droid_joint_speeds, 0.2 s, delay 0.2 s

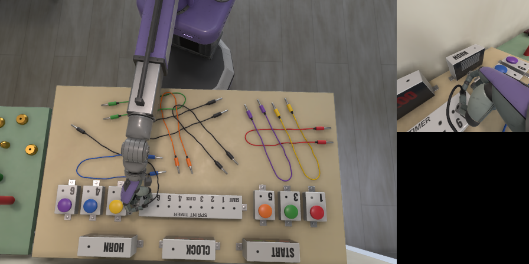R joints -15 91 142 -2 -47 66, 797 232 91, 23 60 -76, 82 -54 -18, 0, tips 17 37 104, 22 59 104, 7 32 69, -8 28 63, -17 31 56. Torso joints 528. Base. Camera 718 388 1120, -21 -9 -97, -38 92 0

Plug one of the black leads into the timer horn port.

[-0.01, -0.03, -0.008, -0.06, 0.08, 0.03, 1.00, 0.005, -0.002, 0.007, 0.000, 0.000, 0.000, 0.000, 0.000, 0.000, 0.002, 0.004, 0.006, 0.000, 0.000, 0.000, 0.000, 0.000, 0.000, 0.00]
